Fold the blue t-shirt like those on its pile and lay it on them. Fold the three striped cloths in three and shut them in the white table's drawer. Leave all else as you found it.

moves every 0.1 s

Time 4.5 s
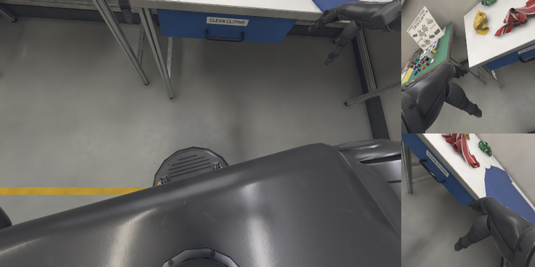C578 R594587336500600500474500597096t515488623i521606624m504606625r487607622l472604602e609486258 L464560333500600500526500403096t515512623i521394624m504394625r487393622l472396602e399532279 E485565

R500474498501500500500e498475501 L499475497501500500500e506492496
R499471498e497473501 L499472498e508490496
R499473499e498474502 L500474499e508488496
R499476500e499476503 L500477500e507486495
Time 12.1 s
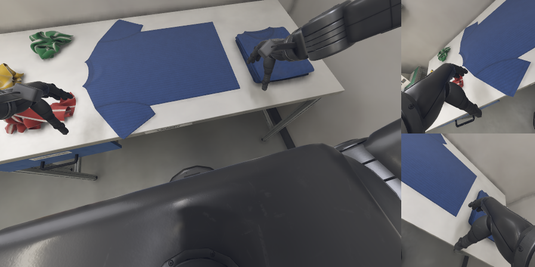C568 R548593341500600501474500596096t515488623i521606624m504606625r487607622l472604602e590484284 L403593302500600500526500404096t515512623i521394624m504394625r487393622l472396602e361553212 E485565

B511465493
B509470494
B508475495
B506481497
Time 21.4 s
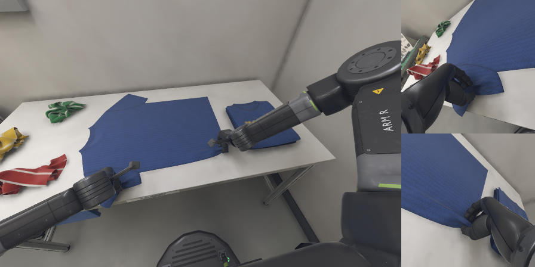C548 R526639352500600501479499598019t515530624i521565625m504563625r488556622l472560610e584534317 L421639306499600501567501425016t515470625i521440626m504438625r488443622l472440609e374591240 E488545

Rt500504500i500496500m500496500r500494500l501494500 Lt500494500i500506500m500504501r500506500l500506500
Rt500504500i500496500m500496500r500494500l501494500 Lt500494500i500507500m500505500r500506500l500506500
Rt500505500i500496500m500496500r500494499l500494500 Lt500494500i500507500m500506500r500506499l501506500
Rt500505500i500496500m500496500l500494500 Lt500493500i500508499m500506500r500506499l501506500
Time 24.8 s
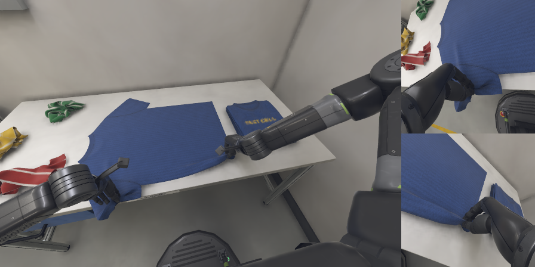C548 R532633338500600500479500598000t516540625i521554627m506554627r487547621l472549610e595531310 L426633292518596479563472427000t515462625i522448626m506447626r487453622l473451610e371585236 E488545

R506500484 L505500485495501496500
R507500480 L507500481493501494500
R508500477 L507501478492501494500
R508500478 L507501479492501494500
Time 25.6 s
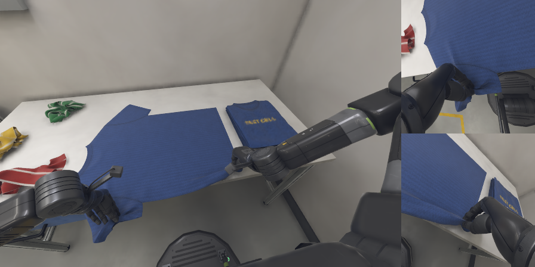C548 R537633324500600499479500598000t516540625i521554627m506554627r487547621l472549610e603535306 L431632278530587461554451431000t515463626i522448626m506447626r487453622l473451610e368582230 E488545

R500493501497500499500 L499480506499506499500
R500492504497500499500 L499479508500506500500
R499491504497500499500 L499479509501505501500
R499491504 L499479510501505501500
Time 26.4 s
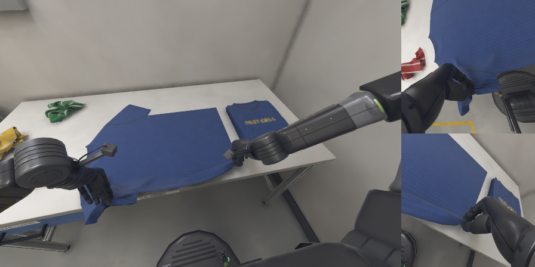C548 R536627327502600491479509597000t516540625i521554627m506554627r487547621l472549610e601526304 L430615287522588458542453422000t516463626i522448626m506448626r487453622l473451610e369579239 E488545

R499493507 L497483517501505500500e502494514
R499493507498500500500e493488499 L498484516501505500500e500489513
R499494507497500499500 L498485517501506500500e500487513
R498494508497500499500 L497487518501506500500e502490513
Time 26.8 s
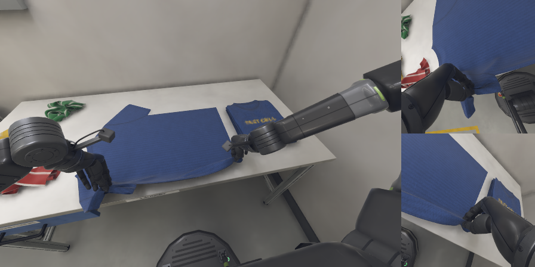C548 R536624330503599487480513597000t516540625i521554627m506554627r487547621l472549610e598521303 L428609295518589458535454418000t516463626i522448626m506448626r487453622l473451610e369575245 E488545

R498495508497500499500e497494500 L496489519501506501500
R499496508498500500500e499499500 L496491520501506501500
R499497508498500500500e499500501 L497491521502506500500
R498497508497500500500e499500501 L497491520502506500500e503493511
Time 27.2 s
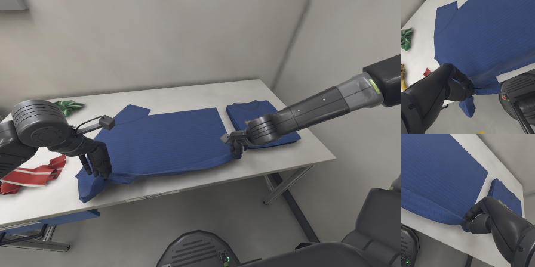C548 R535623334503599484480517597000t516540625i521554627m506554627r487547621l472549610e597519304 L426605304514590458528456415000t516463626i522448626m506448626r487453622l473451610e371573250 E488545

R498497508497500499500e499501502 L497492520502506500500e502490511
R499497508498500499500e499502502 L496495520501506501500e503492511
R498498508498500500500e499503502 L496497521501506501500
R498499508497500500500e498503503 L496499522502506500500
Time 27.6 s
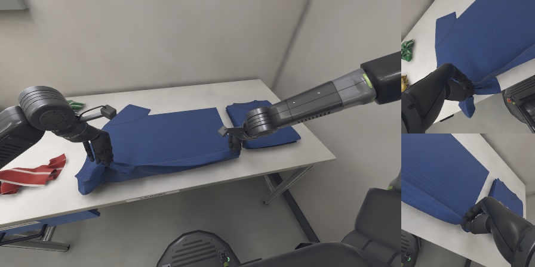C548 R534622337504598480480521596000t516540625i521554627m506554627r487547621l472549610e597520304 L425603313509590458520457412000t516463626i522448626m506448626r487453622l473451610e373570255 E488545

R499500508497500499500e495501504 L496499522502506500500
R499499508498500499500 L496498521502506500500
R499501508497500500500 L496501520501506500500
R498501508497500500500 L496504520501506500500
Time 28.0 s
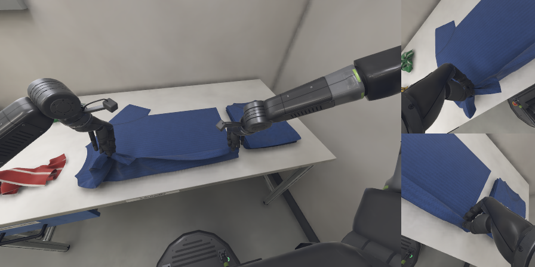C548 R534623341505597475480525595000t516540625i521554627m506554627r487547621l472549610e594520306 L423604322506591459512458410000t516463626i522448626m506448626r487453622l473451610e375571260 E488545

R498502507498500499500 L496506520502506500500
R498502507498500499500e497506505 L497507520502506500500
R499502507497500500500e501510504 L496507519502506501500
R499502507497500500500e501510504 L497507519502506501500
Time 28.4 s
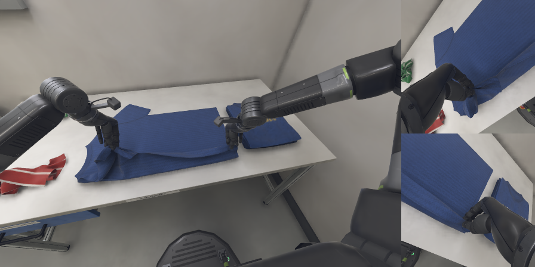C548 R533624344506596471480529594000t516540625i521554627m506554627r487547621l472549610e593522308 L421607331502592460504460408000t517463626i522448626m506448626r487453622l473451610e378572264 E488545

R499503507498500500500 L497509518502506500500
R499504506498500499500 L497512517501506500500
R499505505498500499500 L497514516501506500500
R498505505497500500500 L497514516502506500500
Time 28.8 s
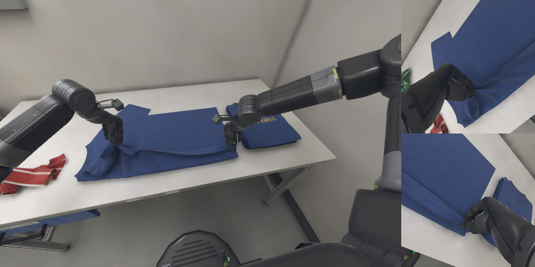C548 R532626347507595468481533593000t516540625i521554627m506554627r487547621l472549610e591524310 L419613339498592461496461408000t517463626i522448626m506448626r487453622l473451610e381573267 E488545

R499505506497500500500 L497514515502506500500
R499505505498500499500 L497515514502506500500
R499505504498500499500 L498516512501506500500
R499506504498500500500 L498518510501505500500
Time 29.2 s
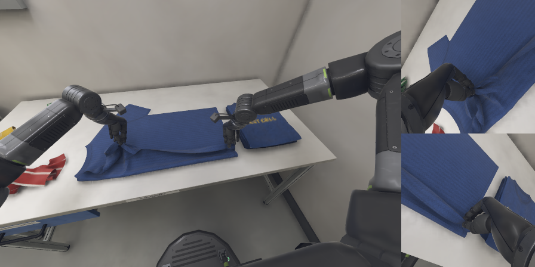C548 R532629349507593464481537591000t516540625i521554627m506554627r487547621l472549610e588526312 L418620345495593463488463408000t517463626i522448626m506449625r487453622l473451610e384576270 E488545

R500507503498500500500 L498519509502505500500
R500507503498500499500 L498519509502506500500
R500505502498500499500 L499515507501505500500
R500503501498500500500 L500510505501503500500
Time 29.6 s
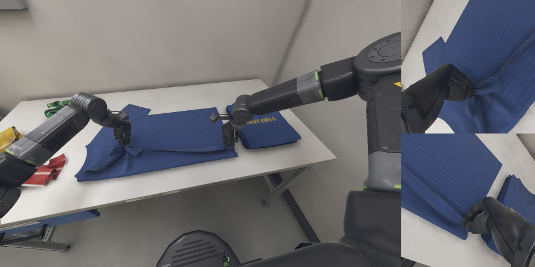C548 R532632350508592461481540590000t516540625i521554627m506554627r487547621l472549610e586529314 L417628349493593465481464409000t517463626i522448626m506449625r487453622l473451610e386579271 E488545

L500505502
hold
R500499499
hold
hold
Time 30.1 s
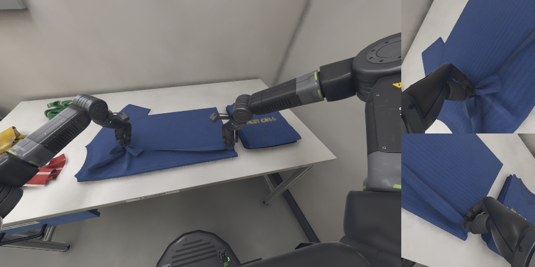C548 R532632350508592461481540590000t516540625i521554627m506554627r487547621l472549610e586529314 L417629349492594466481465408000t517463626i522448626m506449625r487453622l473451610e387580271 E488545

hold
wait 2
R500499497 L500499497
R501499495 L501499496
R501499494 L501500494
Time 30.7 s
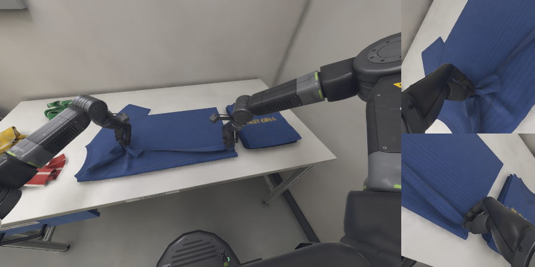C548 R532632349508592461481540590000t516540625i521554627m506554627r487547621l472549610e586529314 L417629348492594466481465408000t517463626i522448626m506449625r487453622l473451610e386580271 E488545

R502499493 L502500492
R502499492 L502501491
R502499491 L502501492
R501499493 L501500493
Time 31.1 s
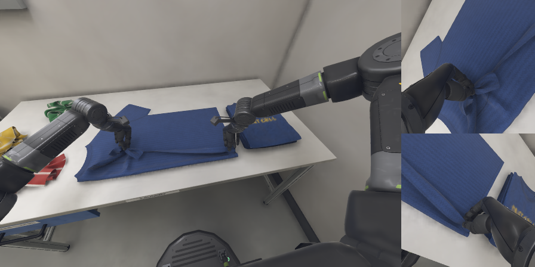C548 R533632346508592461481540590000t516540625i521554627m506554627r487547621l472549610e587528313 L418630345492594466481465408000t517462626i522448626m506449625r487453622l473451610e385580269 E488545

R501499495 L501500495
hold
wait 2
Rt504538480m499486493 Li497523489m499510495
Rt502525488i499489495m499495496r499508501l499506501 Lt501473487i498512495m499501497r499492501l498494501
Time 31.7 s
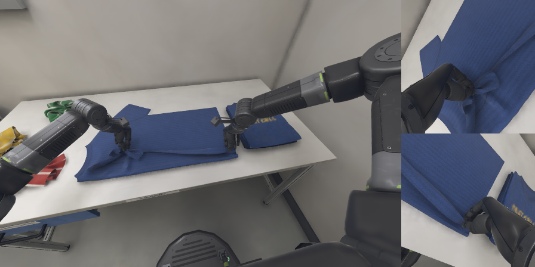C548 R533632346508592461481540590000t516540625i521554627m506554627r487547621l472549610e588528313 L418630345492594466481465408000t517462626i522448626m505449625r487453622l473451610e384581268 E488545

Rt500497498i500510500m498511500r499520502l497519501 Lt499501498i499492500m499485501r499479502l497481501
Rt499478499i499520499m499525500r500528500l499525500 Lt499520499i500477499m500481500r498469502l499473500
Rt499472500i499519499m500521499r500521500l501523499 Lt499526500i500478499m500478500r500479500l502478499
Ri499515499m500513498r501511499 Li500483499r502490498l502488499
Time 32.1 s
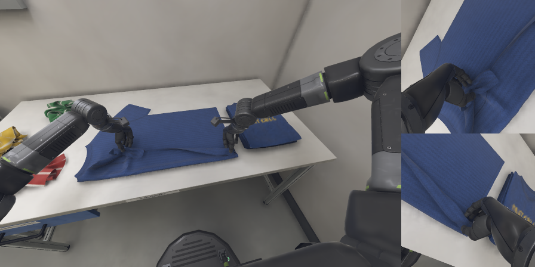C548 R533632346508592461481540590035t515523624i521571626m504575626r487574622l471574610e588528313 L418630345492594466481465408034t516477625i521428626m504429625r486424624l471425610e384581268 E488545

Rt500492500m500503499r501504499l502506499 Lt499507500m500493500r502497498l501495499
Ri500502500 Lt500501500i500499500
hold
hold
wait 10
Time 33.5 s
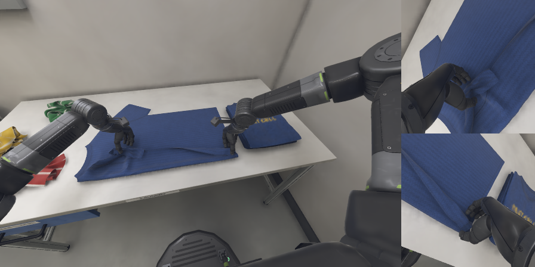C548 R533632346508592461481540590047t515515624i521577625m504578625r488578621l473580609e588528313 L418630345492594466481465408047t515484624i521423626m504422625r488421622l472420609e384581268 E488545

R500494500502500500500 L500494500502500500500
R500488501505500501500 L499488502504500499500
R499481503509500502500 L498481504506500498500
R499477505511500502500 L498478505507500498500
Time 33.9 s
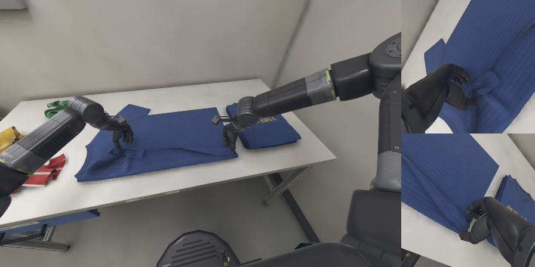C548 R532628347507594467481533592047t515515624i521577625m504578625r488578621l473580609e590525311 L418626346494595470480470407047t515484624i521423626m504422625r488421622l472420609e383580267 E488545

R499475506511500502500 L498475506509500498500
R499476506511500502500 L498475506509500498500
R498476506511500503500 L498475507509500498500
R499476506511500503500 L498476506508500499500
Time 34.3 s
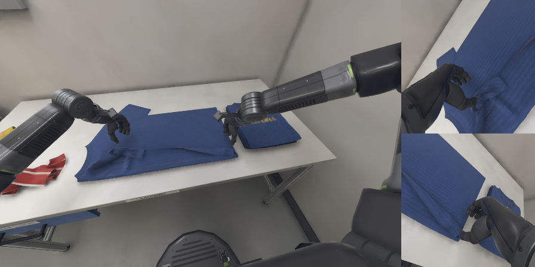C548 R532619350504598481480519596047t515515624i521577625m504578625r488578621l473580609e594521306 L417617349496598481479481404047t515484624i521423626m504422625r488421622l472420609e381577265 E488545

R500480505509500502500 L499480505507500499500
R499486502507500501500 L499486503505500499500
R499493501 L499493501
L500497500
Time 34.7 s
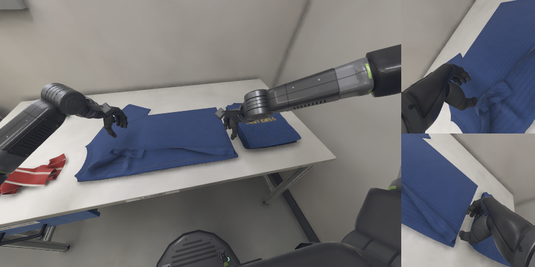C548 R531612352501600494480507598047t515515624i521577625m504578625r488578621l473580609e597519304 L416610352498599490479490403047t515484624i521423626m504422625r488421622l472420609e379576264 E488545

hold
hold
R496501498 L499500497501499500500
R490503497501500500500 L498502496501497500500
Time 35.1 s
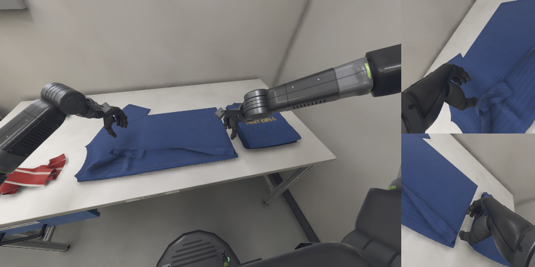C548 R530612353501600494480507598047t515515624i521577625m504578625r488578621l473580609e596519304 L416610352498600490480490403047t515484624i521423626m504422625r488421622l472420609e379576263 E488545

R483506496 L497504494501494500500
R478508496501500500500 L496505493502493500500
R476509496 L496505493502493500500
R476509496502500501500 L496505493502493500500
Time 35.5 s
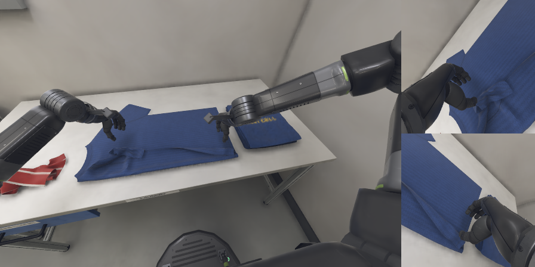C548 R523615352501600495479505598047t515515624i521577625m504578625r488578621l473580609e589521309 L415612350498600492488492401047t515484624i521423626m504422625r488421622l472420609e378578260 E488545

R477509496 L496505493502492500500
R478509496e482512513 L496506492502492500500
R477509496501500500500e488519513 L496506492502492500500
R478509496e492528513 L496505492502493500500
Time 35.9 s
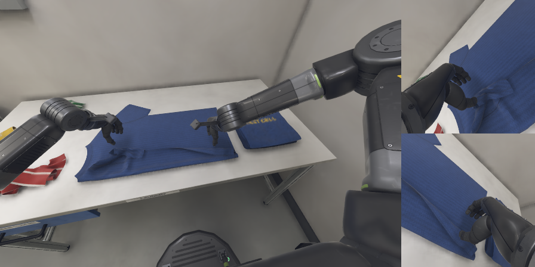C548 R512620350501600497480503598047t515515624i521577625m504578625r488578621l473580609e581526315 L413615347499600496501496400047t515484624i521423626m504422625r488421622l472420609e376579256 E488545

R487506498501500500500e497520508 L496505493502493500500
R496501499 L497504494502493500500
L499503495501495500500
L500500497500498500500
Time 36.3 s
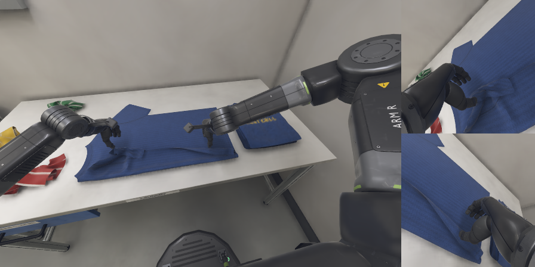C548 R508622350501600497480503598047t515515624i521577625m504578625r488578621l473580609e580532317 L411618344500600498510498401047t515484624i521423626m504422625r488421622l472420609e375580253 E488545

hold
hold
R504499501
R506499503
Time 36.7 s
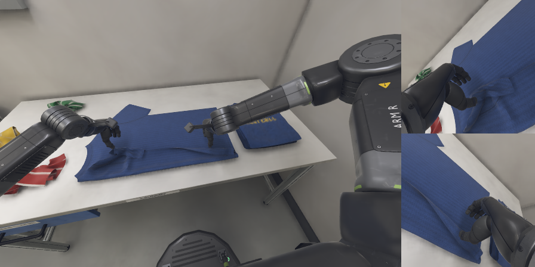C548 R509622350501600497480503598047t515515624i521577625m504578625r488578621l473580609e581532317 L411618344500600497510497401047t515484624i521423626m504422625r488421622l472420609e375580253 E488545

R509499506
R511499508
R513499509
R513499508
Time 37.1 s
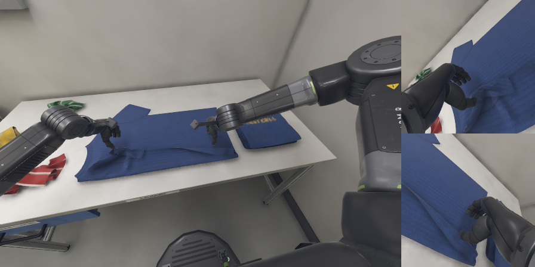C548 R513622354501600497480503598047t515515624i521577625m504578625r488578621l473580609e584532316 L411618344500600497510498401047t515484624i521423626m504422625r488421622l472420609e375580253 E488545

R512499508
R512499509
R512499509
R513499508
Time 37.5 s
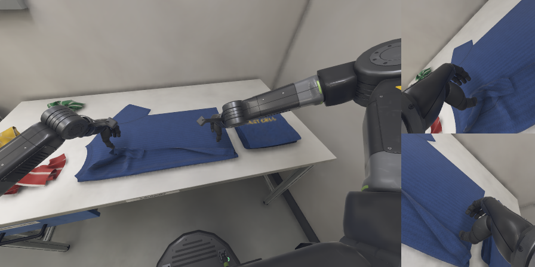C548 R518622357501600497479503598047t515515624i521577625m504578625r488578621l473580609e587532314 L411618344500600497510498401047t515484624i521423626m504422625r488421622l472420609e375580253 E488545

R513499508
R512499508
R512499509
R512499509
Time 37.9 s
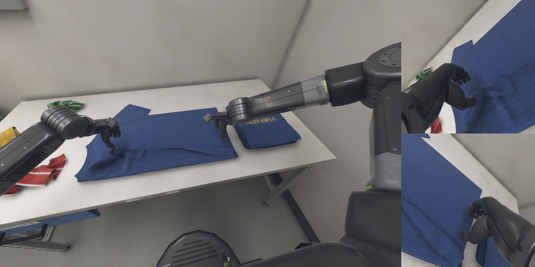C548 R523622361501600497479503598047t515515624i521577625m504578625r488578621l473580609e590532313 L411618344500600497510498401047t515484624i521423626m504422625r488421622l472420609e375580253 E488545

R512499508
R513499508
R513499507
R513499507
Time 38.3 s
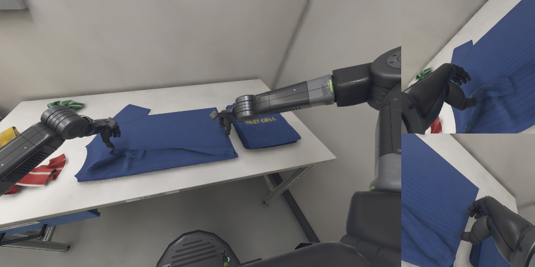C548 R529622365501600497479503598047t515515624i521577625m504578625r488578621l473580609e593532311 L411618344500600497510498401047t515484624i521423626m504422625r488421622l472420609e375580253 E488545

R513499507
R513499507
R512499508
R512499508
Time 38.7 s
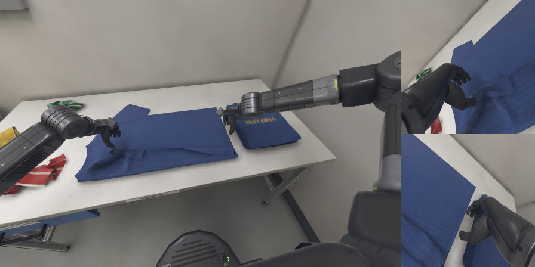C548 R533622369501600497480503598047t515515624i521577625m504578625r488578621l473580609e596532310 L411618344500600497510498401047t515484624i521423626m504422625r488421622l472420609e375580253 E488545

R513499507
R513499507
R513499507
R512499507
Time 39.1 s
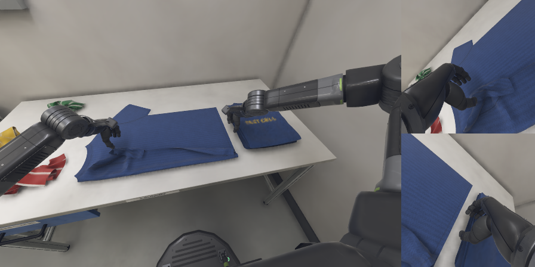C548 R539622372501600497479503598047t515515624i521577625m504578625r488578621l473580609e598532309 L411618344500600497510498401047t515484624i521423626m504422625r488421622l472420609e375580253 E488545

R513499507
R513499507e499495499
R513499507e498493499
R511498507
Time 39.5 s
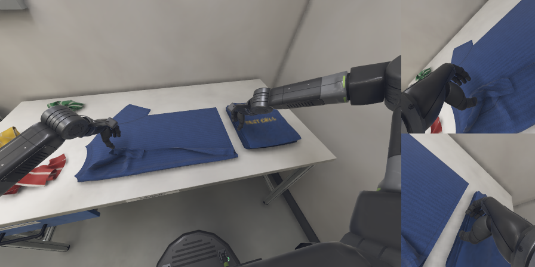C548 R545623376501600497479503598047t515515624i521577625m504578625r488578621l473580609e598530308 L411618344500600497510498401047t515484624i521423626m504422625r488421622l472420609e375580253 E488545

R508494508
R504489508
R502487509
R502488508
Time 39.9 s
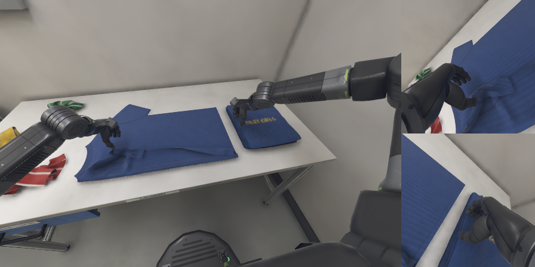C548 R546619379501600497480503598047t515515624i521577625m504578625r488578621l473580609e597529308 L411618344500600497510498401047t515484624i521423626m504422625r488421622l472420609e375580253 E488545

R502487508
R501487508
R501489507
R501493504
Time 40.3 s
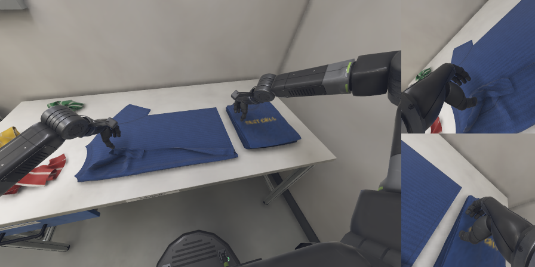C548 R547615383501600497480503598047t515515624i521577625m504578625r488578621l473580609e596527308 L411618344500600497510498401047t515484624i521423626m504422625r488421622l472420609e375580253 E488545

R501496501
R500498500
hold
R500499499
R500498498
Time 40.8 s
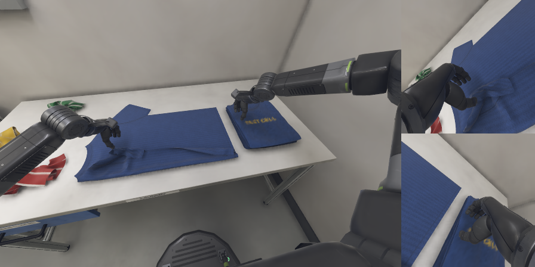C548 R547614384501600497480503598047t515515624i521577625m504578625r488578621l473580609e596527308 L411618344500600497510497401047t515484624i521423626m504422625r488421622l472420609e375580253 E488545

R497493497
R493487495501500501500
R488479492
R484473489501500500500
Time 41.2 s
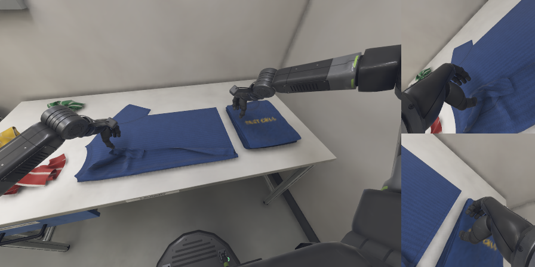C548 R543608381500600498480502598047t515515624i521577625m504578625r488578621l473580609e596524306 L411618344500600497510497401047t515484624i521423626m504422625r488421622l472420609e375580253 E488545

R482470488501500500500
R483471488501500500500
R487476491501500500500
R490483493
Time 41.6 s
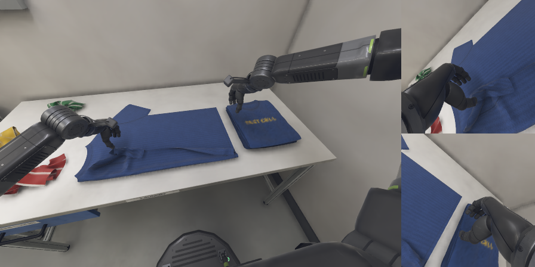C548 R537597378500600500480500598047t515515624i521577625m504578625r488578621l473580609e596518304 L411618344500600497510498401047t515484624i521423626m504422625r488421622l472420609e375580253 E488545

R495491496
hold
hold
hold
R500499499500500501500
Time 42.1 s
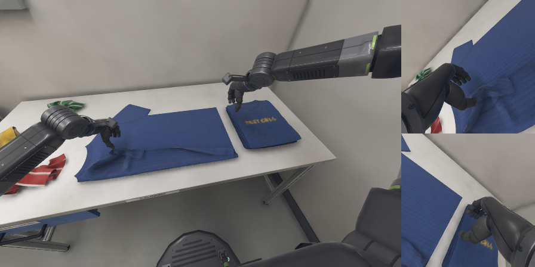C548 R536596377500600500480500598047t515515624i521577625m504578625r488578621l473580609e595517303 L411618344500600497510497401047t515484624i521423626m504422625r488421622l472420609e375580253 E488545

R499500498500500502500
R497501498499500503500
R494502497498501505500e499501501
R490503497498501508500e498501502
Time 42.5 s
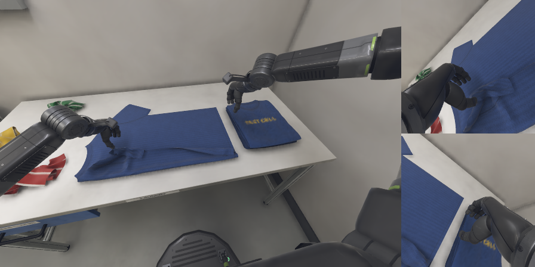C548 R534596376495600498480501598047t515515624i521577625m504578625r488578621l473580609e595517303 L411618344500600497510497401047t515484624i521423626m504422625r488421622l472420609e375580253 E488545

R487504496498501510500e498501502
R485504496497501512500e498502503
R483504496496502515500e498503503
R482502498495504517500e498503503
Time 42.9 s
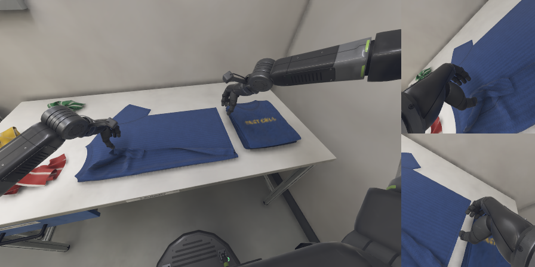C548 R528598375481598495481502598047t515515624i521577625m504578625r488578621l473580609e595518304 L411618344500600497510498401047t515484624i521423626m504422625r488421622l472420609e375581253 E488545

R481501499495505519500e497504504
R480498501496506521500e499504503 L500498500
R482496503496508523500e500505503
R486493506496510525500e501505502
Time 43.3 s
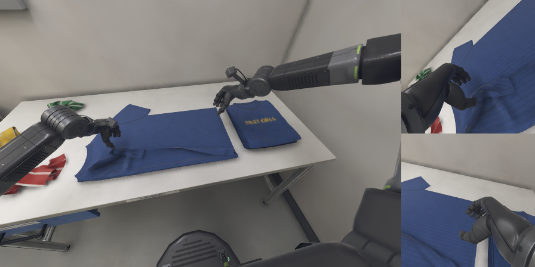C548 R518598376449585491490505599047t515515624i521577625m504578625r488578621l473580609e594520306 L411618344500600497510498401047t515484624i521423626m504422625r488421622l472420609e375580253 E488545

R493488511497513527500e502505501
R508481519498518529500
R540471525500524528500
R570468520500524518500
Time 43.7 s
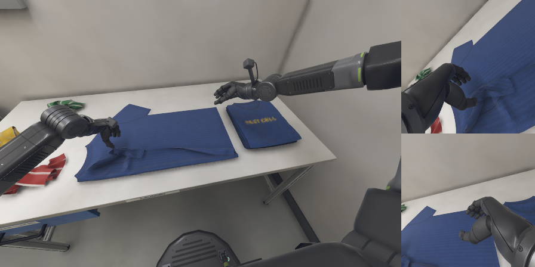C548 R521589384419558507514508599047t515515624i521577625m504578625r488578621l473580609e598520303 L411618344500600497510497401047t515484624i521423626m504422625r488421622l472420609e375580253 E488545

R580475504499517505500
R575487489496510496500
R568498480494507492500
R560505475492505491500e536519459
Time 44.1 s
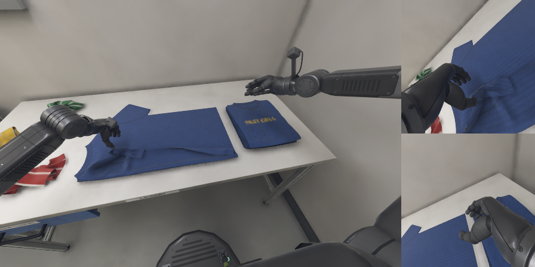C548 R553583383421558520533512594047t515515624i521577625m504578625r488578621l473580609e616523286 L411618344500600498510498401047t515484624i521423626m504422625r488421622l472420609e374580253 E488545

R551511471491503491500e534528460
R545517468490502491500e531536462
R535520467490501492500e525542467
R525524468489500493500e519546473
